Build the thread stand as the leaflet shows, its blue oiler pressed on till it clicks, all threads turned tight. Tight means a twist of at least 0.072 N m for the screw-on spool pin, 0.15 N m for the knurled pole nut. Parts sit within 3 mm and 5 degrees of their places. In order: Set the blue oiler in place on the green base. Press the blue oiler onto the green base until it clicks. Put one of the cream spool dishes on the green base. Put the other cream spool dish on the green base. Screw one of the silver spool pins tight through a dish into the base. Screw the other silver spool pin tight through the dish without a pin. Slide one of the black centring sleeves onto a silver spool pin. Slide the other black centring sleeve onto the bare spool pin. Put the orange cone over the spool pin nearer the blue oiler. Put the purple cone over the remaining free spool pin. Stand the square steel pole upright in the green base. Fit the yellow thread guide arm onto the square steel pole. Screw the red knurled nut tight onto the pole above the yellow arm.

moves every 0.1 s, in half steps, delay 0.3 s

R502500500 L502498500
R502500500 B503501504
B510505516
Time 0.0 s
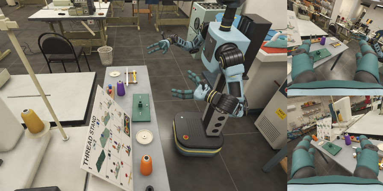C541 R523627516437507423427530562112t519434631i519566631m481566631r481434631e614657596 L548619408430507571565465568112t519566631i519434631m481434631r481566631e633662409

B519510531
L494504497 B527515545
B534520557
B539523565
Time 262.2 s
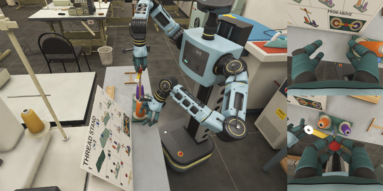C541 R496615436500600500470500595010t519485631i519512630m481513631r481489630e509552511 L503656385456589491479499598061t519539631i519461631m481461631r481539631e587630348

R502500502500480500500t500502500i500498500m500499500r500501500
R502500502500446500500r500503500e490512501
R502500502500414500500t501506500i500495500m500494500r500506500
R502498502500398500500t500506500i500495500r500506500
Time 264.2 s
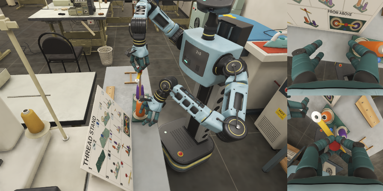C541 R496615436501600500430500572000t520493630i519508630m481506630r481493630e506555511 L503656385456589491479499598061t519539631i519461631m481461631r481539631e587630348

hold
hold
hold
hold
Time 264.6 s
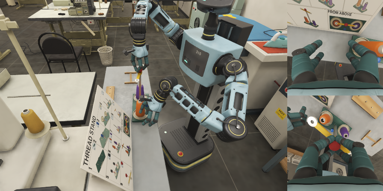C541 R496615435501600499443501582000t520493630i519507630m481506630r481494630e508554511 L503656385456589491479499598061t519539631i519461631m481461631r481539631e587630348

hold
hold
R502494502
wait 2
R502494502500492500500
R502494502500482500500
R502496502500474502500
R502496502500470502500
R504496503500470500500
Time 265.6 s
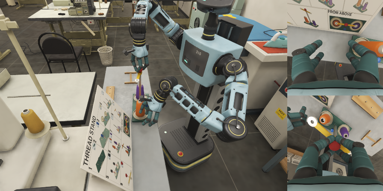C541 R496615435501600500440501580000t520493630i519507630m481506630r481494630e507554511 L503656385456589491479499598061t519539631i519461631m481461631r481539631e587630348

R504496503500470500500
R502498502500480500500
hold
hold
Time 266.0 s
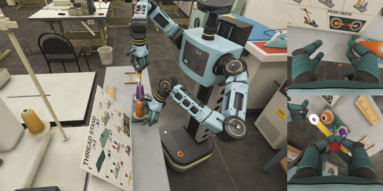C541 R496614436501600500426501567000t520494630i519508630m481506630r481493630e506556512 L503656385456589491479499598061t519539631i519461631m481461631r481539631e587630347

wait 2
Rt499504497i500490495m500491495r500509495
R502496502t499493500i500504499m500505499r500496499
Rt499485501i500513501m500515501r500486501
Rt499485501i500515501m500517501r500485501
Rt499486501m500516501r500486501
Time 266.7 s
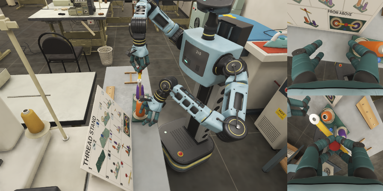C541 R496614436501600500423501564000t520492630i519509630m481506630r481492630e506556512 L503656385456589491479499598061t519539631i519461631m481461631r481539631e587630348

Rt498490501i500506501m500507501r500491501
Rr500494500
Rt499499500r500499500
Rt500503500i500499500m500499500r500503500
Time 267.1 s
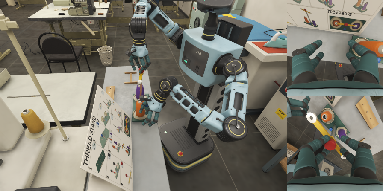C541 R495614436500600500423501564030t519476631i519522631m481523631r481476631e506556512 L503656385456589491479499598061t519539631i519461631m481461631r481539631e587630348

Rt501504500r500504500
hold
hold
Rt500501500
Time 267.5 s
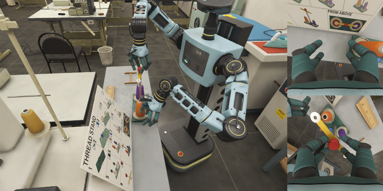C541 R496614436501600500423501564030t518476631i519522631m481523631r481476631e506556512 L503656385456589491479499598061t519539631i519461631m481461631r481539631e587630348

hold
hold
hold
hold
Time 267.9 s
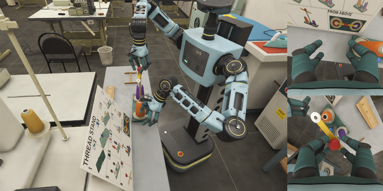C541 R496614436501600500423501564028t519478631i519522631m481522631r481478631e506556512 L503656385456589491479499598061t519539631i519461631m481461631r481539631e587630348

R502502502
hold
hold
hold
R502498500500478500500
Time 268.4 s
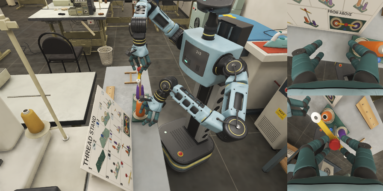C541 R496614436501600500423501564028t519478631i519522631m481522631r481478631e506556512 L503656385456589491479499598061t519539631i519461631m481461631r481539631e587630348

R502498500500454500500
R502500500500438500500e490512499
R502500502500434500500
R502500502500434500500
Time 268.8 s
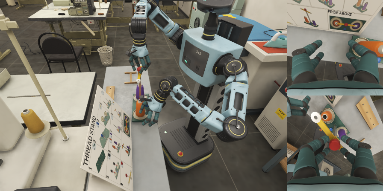C541 R496614435500600500419500559028t519478631i519522631m481522631r481478631e505557512 L503656385456589491479499598061t519539631i519461631m481461631r481539631e587630348

R502500502500438500500
R502506502500458500500
R502514502
R502518502500494500500
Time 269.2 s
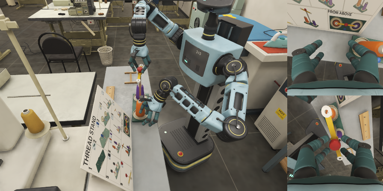C541 R496615435501600500402500518028t519478631i519522631m481522631r481478631e503559512 L503656385456589491479499598061t519539631i519461631m481461631r481539631e587630348

R502520500
R502520500
R502520502t500505500i500494500m500495500r500505500
R502514502
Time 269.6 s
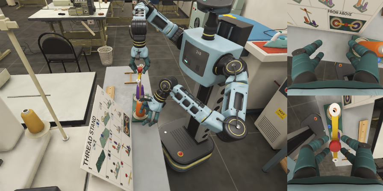C541 R496617435501600501400500509028t519478631i519522631m481522631r481478631e502561512 L503656385456589491479499598061t519539631i519461631m481461631r481539631e587630348

Rt500505500m500495500r500505500
Rt500505500i500494500m500495500r500505500
Rt500505500i500494500m500495500r500505500
Rt500505500i500494500m500495500r500505500
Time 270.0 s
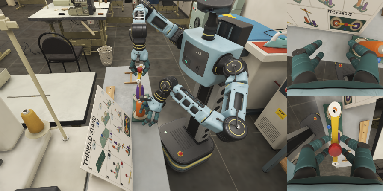C541 R496620435501600501400501509019t519482631i519518631m481519631r481481631e501562512 L503656385456589491479499598061t519539631i519461631m481461631r481539631e587630348

Rt500501500i500497500m500495500r500505500
Rt500501500i500498499m500499500r500501500
Rt500506498i500490496m500493497r500508497
Rt500511495i500483492m500486493r500515493
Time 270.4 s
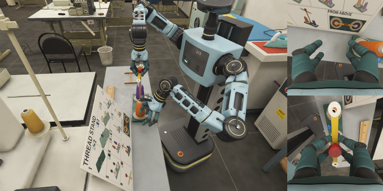C541 R496620435501600501400500509010t519487631i519513632m481513631r481487631e501562512 L503656385456589491479499598061t519539631i519461631m481461631r481539631e587630348

Rt500514493i500479489m500481490r500520490
R502498502500494500500i500480490m500482491r500519491
R502498502500490500500e502496500
R502498502500486500500t500512495
R502498502500486502500
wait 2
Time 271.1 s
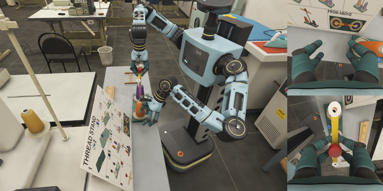C541 R496620435501600501400501505008t519488630i519512631m481512630r481488631e501562511 L503656385456589491479499598061t519539631i519461631m481461631r481539631e587630348

hold
Rt500509497i500485494m500487495r500514494
Rt500503499i500495498m500495498r500505498
Rt500499500i500501500m500501500r500499500
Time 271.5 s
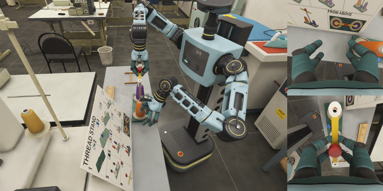C541 R496620435500600501400500500011t519487631i519513631m481513631r481486631e501562512 L503656385456589491479499598061t519539631i519461631m481461631r481539631e587629348

Rt500497500i500503500m500503500r500497500
Rt500495500i500505500m500505500r500495500
Rt500491500i500509500m500509500r500492500
Rt500493500i500507500m500507500
Rt500496500r500496500
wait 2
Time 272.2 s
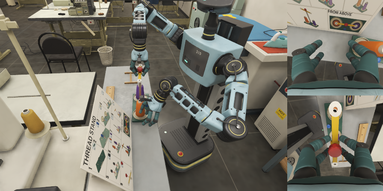C541 R496620435500600501400500500027t519478631i519521632m481521631r481479631e501562512 L503656385456589491479499598061t519539631i519461631m481461631r481539631e587629348

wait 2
R502480502t500488500i500512499m500512500r500488500
R502460502498500500500t500484500i500516499m500516500r500484500
R499436506498504500500i500514500
R492424513496512499500i500508500
R465426531490528501500r500496500
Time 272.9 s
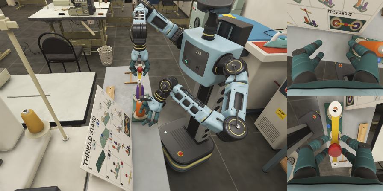C541 R496617435500600500400500500045t519469631i519530631m481530631r481471631e502561512 L503656385456589491479499598061t519539631i519461631m481461631r481539631e587629348

R436440553482544501500e509494566
R406460577475562505500e507504592
R390476591473574508500e510514602
R385492599472582514500e511524605
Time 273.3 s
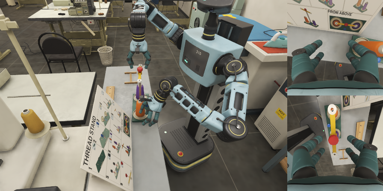C541 R492606438500600496401500511059t519462631i519537631m481537631r481463631e503559518 L503656385456589492479499598061t519539631i519461631m481461631r481539631e587630348

R385504601473586518500e516528599
R386516601475586523500e517532591
R390526601478586525500e519532579
R397532596482578526500e511540564
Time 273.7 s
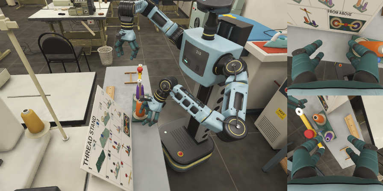C541 R473602453489598482415501553060t519462631i519538631m481538631r481462631e505562537 L503656386456589491480499598061t519539631i519461631m481461631r481539631e587630347

R406534590486570524500e503544549
R426534568491552519500
R449530547496536514500
R472518524499520510500
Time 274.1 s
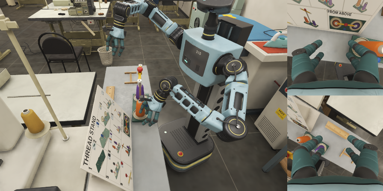C541 R451607473464591480455501589060t519462631i519538631m481538631r481462631e508569549 L503656386456589491480499598061t519539631i519461631m481461631r481539631e587630347

R491508509
hold
hold
hold
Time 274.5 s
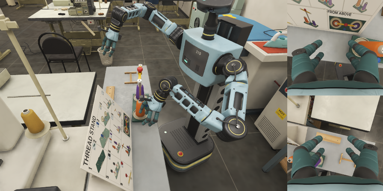C541 R444611479456588485470501595060t519462631i519538631m481538631r481462631e508572552 L503656386456589491479499598061t519539631i519461631m481461631r481539631e587630348

hold
hold
hold
hold
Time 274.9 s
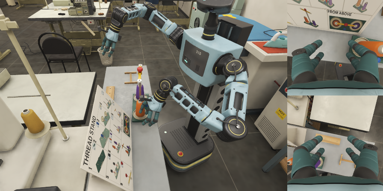C541 R443611479455588485470501595060t519462631i519538631m481538631r481462631e508572552 L503656386456589491479499598061t519539631i519461631m481461631r481539631e587630348

hold
hold
hold
hold
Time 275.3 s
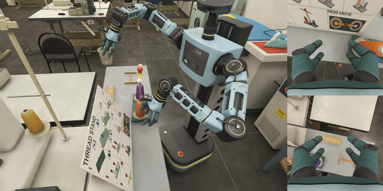C541 R443611479455588485470501595060t519462631i519538631m481538631r481462631e508572552 L503656386456589491479499598061t519539631i519461631m481461631r481539631e587630348

hold
hold
hold
hold
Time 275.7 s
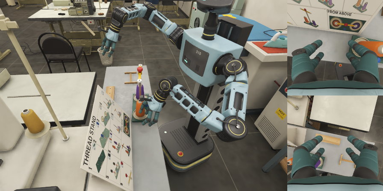C541 R443611479455588485470501595060t519462631i519538631m481538631r481462631e508572552 L503656386456589491479499598061t519539631i519461631m481461631r481539631e587630348

done
